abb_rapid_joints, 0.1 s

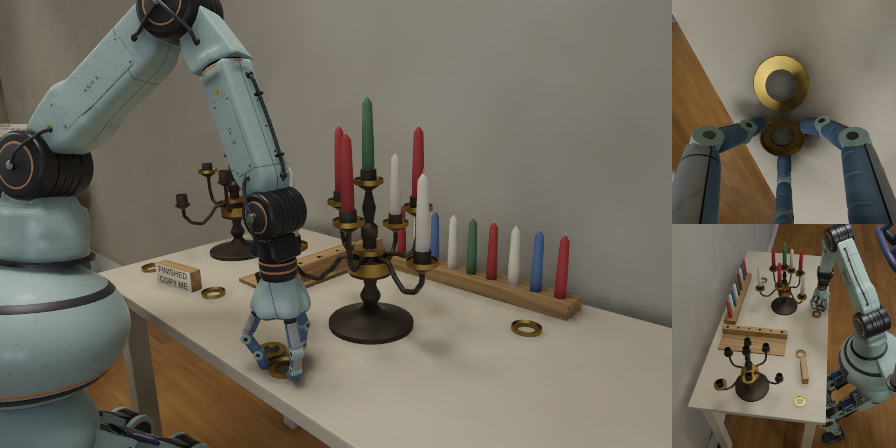R joints 77 41 115 25 24 -38, 51 -441 735, -1 0 -100, 47 -88 0, 49, tips 0 -32 146, 25 15 146, -31 18 146. Torso joints 204. Base. Camera -542 -919 1172, 82 51 -26, 52 -85 -3
MoveAbsJ [77.2,41.4,114.6,24.8,23.6,-37.8], vmax, fine, tool0;
g_MoveTo 48.8;
Set_thumb [0.0,-32.3,146.4];
Set_index [25.4,14.6,146.1];
Set_middle [-30.8,18.0,146.4];
Set_torso [203.6];
Set_base [0.0,0.0,0.0];

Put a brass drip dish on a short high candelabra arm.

MoveAbsJ [77.2,41.5,114.5,24.7,23.7,-37.6], vmax, fine, tool0;
g_MoveTo 33.6;
Set_thumb [0.0,-25.7,144.6];
Set_index [17.0,10.2,143.4];
Set_middle [-22.2,12.1,143.5];
